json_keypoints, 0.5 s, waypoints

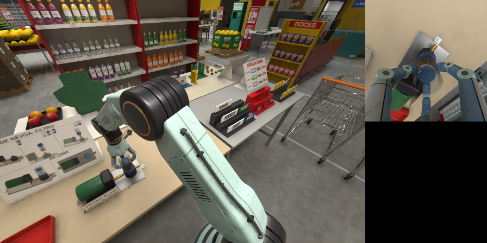R 523 164 129, 0 0 -100, -100 -8 0, 47, tips 0 -31 146, 28 16 146, -27 16 146. Base. Camera 38 160 718, 61 -45 -65, -59 -80 0
{"arm": {"points": [522.8, 164.4, 249.3, 556.8, 167.1, 129.4, 489.8, 161.7, 129.2], "thumb": [0.0, -30.8, 146.0], "index": [28.5, 16.4, 146.3], "middle": [-26.5, 16.3, 146.2]}, "base": [0.0, 0.0, 0.000]}

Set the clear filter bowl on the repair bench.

{"arm": {"points": [513.5, 161.0, 345.0, 540.4, 162.9, 225.2, 488.3, 159.4, 224.9], "thumb": [0.0, 0.3, 130.7], "index": [-8.8, -7.4, 122.3], "middle": [11.1, -4.7, 122.3]}, "base": [-0.1, 0.1, 0.000]}
